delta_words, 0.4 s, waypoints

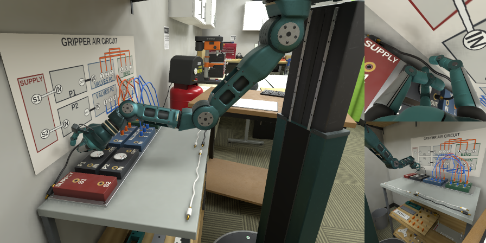R -385 374 697, -84 50 21, 8 -26 96, 27, tips 0 29 107, 16 9 152, -15 9 153. Base. Camera 1350, 0 36 93, 100 0 0

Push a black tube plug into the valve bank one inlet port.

R left 4 down 2 away 2 tipaway 0 open 1t500500500i501500499m500501500 B501500499
